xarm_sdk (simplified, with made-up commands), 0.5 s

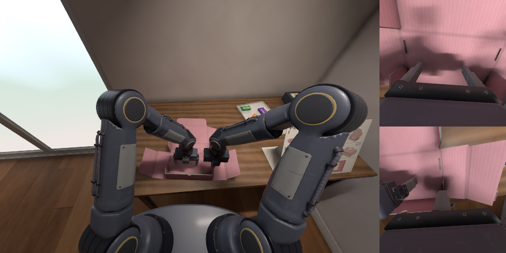R 363 -120 81, -1 0 -100, -4 -100 0, 0. L 397 18 29, -2 2 -100, -5 -100 -2, 100. Base. Head 0 49. Camera 50 -1 741, 65 0 -76, 0 -100 0
right.set_servo_cartesian([363.3, -120.4, 81.0, -180.0, 0.4, -2.5])
right.set_gripper_position(0)
left.set_servo_cartesian([396.9, 18.2, 29.4, -179.1, 1.3, -2.6])
left.set_gripper_position(772)
base.move(0.0, 0.0, 0.0)
head.move(-0.1, 49.1)

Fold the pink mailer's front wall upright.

right.set_servo_cartesian([363.5, -119.9, 78.6, -180.0, 0.1, -2.6])
left.set_servo_cartesian([486.2, 51.1, 97.3, -179.4, 20.8, -2.7])
left.set_gripper_position(276)
base.move(0.0, -0.1, 0.0)
head.move(0.0, 49.1)
